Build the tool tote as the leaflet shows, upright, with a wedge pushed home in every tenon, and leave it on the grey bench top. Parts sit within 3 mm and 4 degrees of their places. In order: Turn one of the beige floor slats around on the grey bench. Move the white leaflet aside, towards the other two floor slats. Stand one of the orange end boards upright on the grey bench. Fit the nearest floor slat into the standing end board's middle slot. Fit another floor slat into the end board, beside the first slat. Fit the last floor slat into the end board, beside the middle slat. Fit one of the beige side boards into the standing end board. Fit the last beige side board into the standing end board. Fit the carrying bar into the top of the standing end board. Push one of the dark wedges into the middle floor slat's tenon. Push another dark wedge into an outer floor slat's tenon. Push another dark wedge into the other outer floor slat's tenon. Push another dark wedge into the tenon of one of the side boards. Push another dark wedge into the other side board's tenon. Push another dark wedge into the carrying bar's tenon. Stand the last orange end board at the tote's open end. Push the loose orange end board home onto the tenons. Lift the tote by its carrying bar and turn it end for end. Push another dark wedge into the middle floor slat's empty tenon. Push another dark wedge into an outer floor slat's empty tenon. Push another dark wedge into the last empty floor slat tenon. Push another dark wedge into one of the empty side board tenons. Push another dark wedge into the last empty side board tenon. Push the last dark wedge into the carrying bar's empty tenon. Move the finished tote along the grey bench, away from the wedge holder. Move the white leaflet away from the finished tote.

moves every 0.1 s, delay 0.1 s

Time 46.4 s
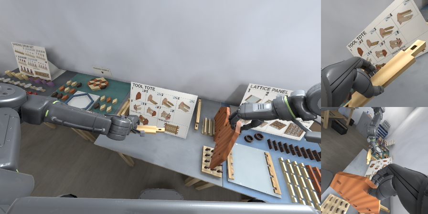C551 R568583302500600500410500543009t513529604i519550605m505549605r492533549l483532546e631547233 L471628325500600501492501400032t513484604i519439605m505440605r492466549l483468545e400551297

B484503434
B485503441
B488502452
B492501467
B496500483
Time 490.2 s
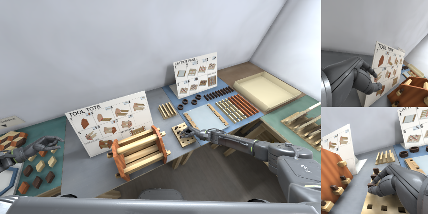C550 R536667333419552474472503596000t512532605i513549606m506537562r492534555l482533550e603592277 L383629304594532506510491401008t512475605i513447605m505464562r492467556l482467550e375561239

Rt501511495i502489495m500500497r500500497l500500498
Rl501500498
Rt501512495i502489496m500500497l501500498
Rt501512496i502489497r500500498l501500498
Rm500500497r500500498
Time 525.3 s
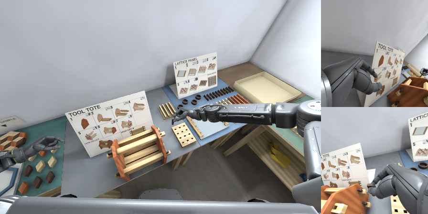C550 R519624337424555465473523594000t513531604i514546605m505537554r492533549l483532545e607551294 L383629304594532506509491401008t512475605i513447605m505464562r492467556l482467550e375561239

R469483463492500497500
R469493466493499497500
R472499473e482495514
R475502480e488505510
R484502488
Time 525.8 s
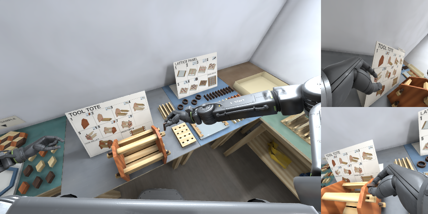C550 R507618324426554460474533591000t513531604i514546605m505537554r492533549l483532545e601543298 L383629304594532506509491401008t512475605i513447605m505464562r492467556l482467550e375561239

R492501493
hold
hold
hold
R501500499
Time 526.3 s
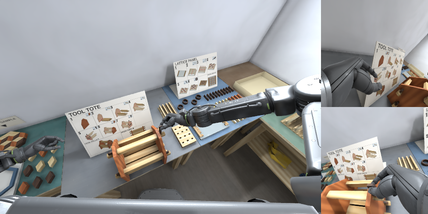C550 R503619321427554459474533591000t513531604i514546605m505537554r492533549l483532545e600545300 L383629304594532506510491401008t512475605i513447605m505464562r492467556l482467550e375561239

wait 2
R501501498498500499500
R501502498496500497500
R501502499
R501502499
R501503499
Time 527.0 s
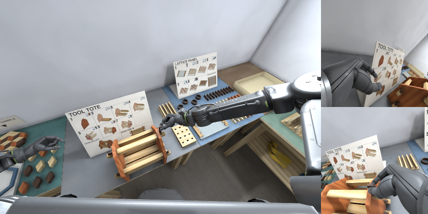C550 R503620321428554457475537589000t513531604i514546605m505537554r492533549l483532545e597543301 L383629304594532506510491401008t512475605i513447605m505464562r492467556l482467550e375561239

R501503499
hold
R501502500
R500501501
hold
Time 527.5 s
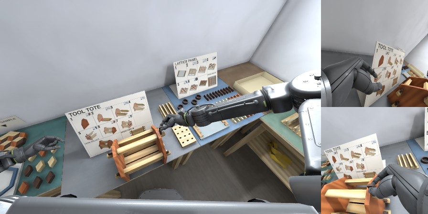C550 R503621321428554457475537589000t513531604i514546605m505537554r492533549l483532545e597543301 L383629304594532506510491401008t512475605i513447605m505464562r492467556l482467550e375561239

R500500501
R500500501
R501501499503500501500
R502501496506500503500
R503502493511500505500
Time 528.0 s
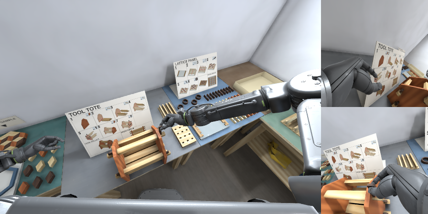C550 R503621322428555457475537589000t513531604i514546605m505537554r492533549l483532545e597544302 L383629304594532506510491401008t512475605i513447605m505464562r492467556l482467550e375561239

R504502491515500507500
R505503490518501508500
R506504490519501508500
R505503493514501506500
R504502495
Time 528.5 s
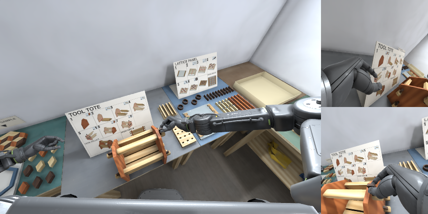C550 R503622319423556469472514595000t513531604i514546605m505537554r492533549l483532545e608563290 L383629304594532506510491401008t512475605i513447605m505464562r492467556l482467550e375561239

hold
hold
hold
R501500499500500501500
hold
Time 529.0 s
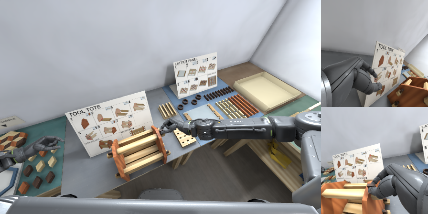C550 R504623319422555472472509596000t513531604i514546605m505537554r492533549l483532545e609566288 L383630304594532506510491401008t512475605i513447605m505464562r492467556l482467550e375561239

hold
hold
R501499499501500500500t501511497m500500507r499501506l499501504
R500499498502500499500t503522490i504478489m500500505r499501504l499502502
Rt504531483i506470481m500501501r499501501l500501500
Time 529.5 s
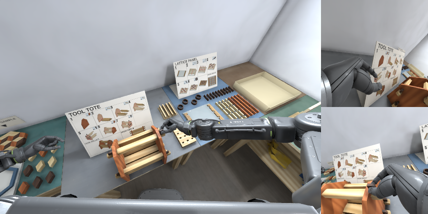C550 R504623319421555472472509596000t512531604i514546605m506536557r492533551l483532547e609566288 L383629304594532506510491401008t512475605i513447605m505464562r492467556l482467550e375561239

R500500498502500499500m500500497r500500498
R500500498502500499500t505529484r500500498l501500498
R500500498502499499500m500500498r500500498l500500498
R500501498502499499500m500500498r500500498
R500503498502499499500
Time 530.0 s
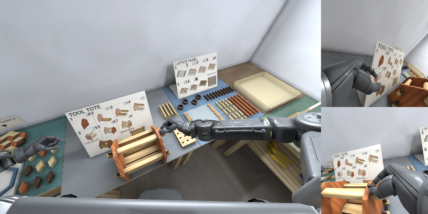C550 R503623319422557474472506596000t512533604i514546605m506537555r492534550l482533545e609567288 L383629304594532506510491401008t512475605i513447605m505464562r492467556l482467550e375561239

R500507498m500501498r500501498l500501498
R500510498
R501512499499500502500
R501513499499501503500
R501510499
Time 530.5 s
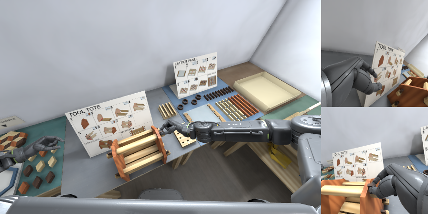C550 R503627319422557473472506596000t512533604i514546605m506538553r492535548l482534543e609569287 L383629304594532506510491401008t512475605i513447605m505464562r492467556l482467550e375561239

Rm500500499r500501499l500501499
R501503499500500501500
R501502499
hold
hold
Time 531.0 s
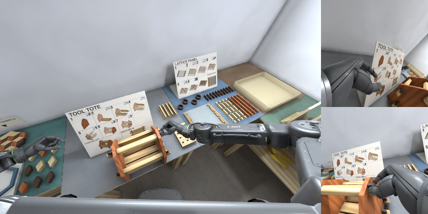C550 R503628319421555474472505596000t513533604i514546605m506538553r492536547l482535542e609573286 L383629304594532506510491401008t512475605i513447605m505464562r492467556l482467550e375562240

Rt502516494i503484493
Rt500501500i500500501
Rt500499500i500501500
Rt500499500i501501500
Rt500498500i500501499
Rt500498499i500502499
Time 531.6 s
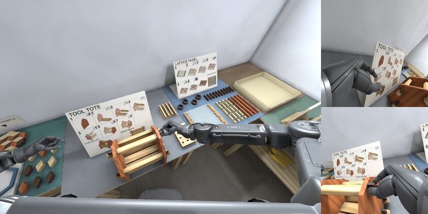C550 R503629319421555474472506596000t513530604i514548606m506538552r492536547l482535542e609573285 L383629304594532506510491401008t512475605i513447605m505464562r492467556l482467550e375561239

Rt500494500i499506499m500499504r500500502l500499503
Rt500493500r500499503
Rt500493500m500499507r500498506l501498505
Rt500495500r500500504l500499502
R504496500m500501503r500500502
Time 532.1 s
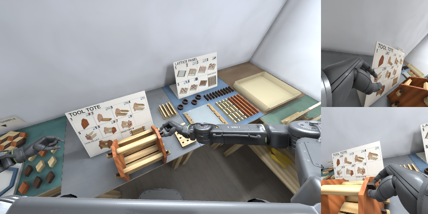C550 R503629319421555474472506596008t512525604i513554605m506537557r492535550l482534546e609573285 L383629304594532506510491401008t512475605i513447605m505464562r492467556l482467550e375561239

R510490501t501498501m500500502r500500502l500500501
R516484503t501500501m500500502
R520480505t500502500
R522478506t500503500m500500502r500500502l501500501
R523476507l501500501
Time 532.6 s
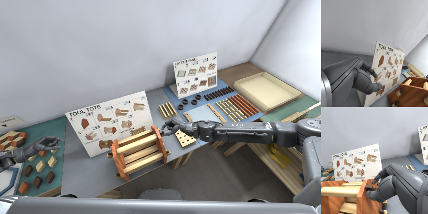C550 R507625320421556474472506596011t513522605i513554605m506536561r492534554l482533548e612568284 L383629304594532506510491401008t512475605i513447605m505464562r492467556l482467550e375561239

R522476506l500500501
R521477506l500500502
R517482504
R511489502
hold
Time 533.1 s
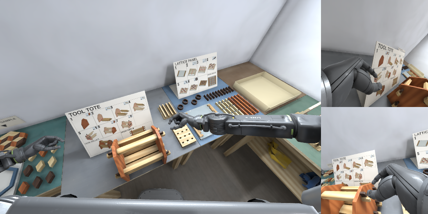C550 R515616323421555474472505596009t513524605i513554605m506536563r492534555l482533550e616557282 L383629304594532506510491401008t512475605i513447605m505464562r492467556l482467550e375561239

hold
hold
hold
hold
B501498505
B501493515
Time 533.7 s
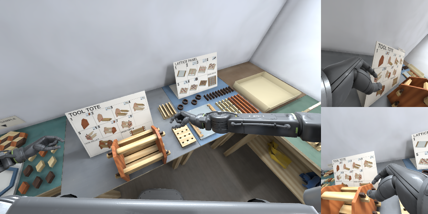C550 R517615323421555473472506596009t513524605i513554605m506536563r492534555l482533550e617556282 L383629304594532506510491401008t512475605i513447605m505464562r492467556l482467550e375561239

B502488526
B504484536
B505480546
B506477555
B507473562
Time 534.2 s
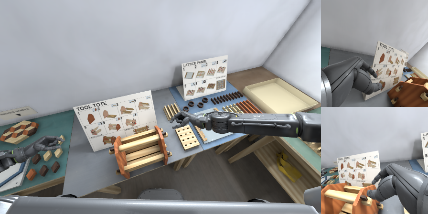C550 R517615323421555474472506596009t513524605i513554605m506536563r492534555l482533550e617556282 L383629304594532506509491401008t512475605i513447605m505464562r492467556l482467550e375561240

B508470569
B509468574
B510467577
B510467579
B510466579
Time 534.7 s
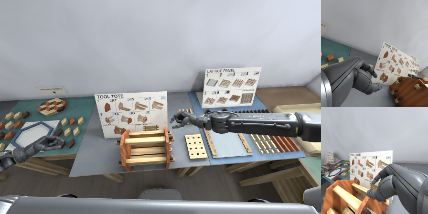C550 R517615323421555474472506596009t513524605i513554605m506536563r492534555l482533550e617556282 L383629304594532506510491401008t512475605i513447605m505464562r492467556l482467550e375561240

B509466578
B509468575
B509470571
B508472566
B506475559
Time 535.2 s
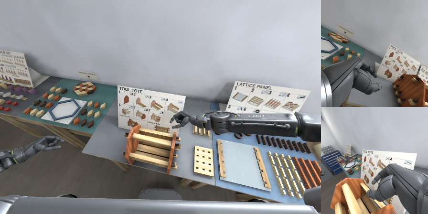C550 R516615323421555474472506596009t513524605i513554605m506536563r492534555l482533550e617556282 L383629304594532506510491401008t512475605i513447605m505464562r492467556l482467550e374561240

B505478551
B505482542
B504486532
B502491521
B500496510
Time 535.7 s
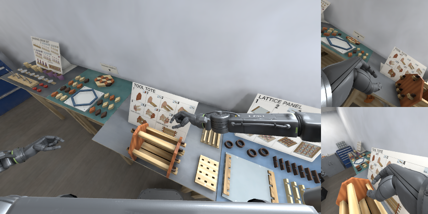C550 R516615323421555473472506596009t513524605i513554605m506536563r492534555l482533550e616556282 L382629304594532506510491401008t512475605i513447605m505464562r492467556l482467550e374561240

hold
hold
hold
hold
hold
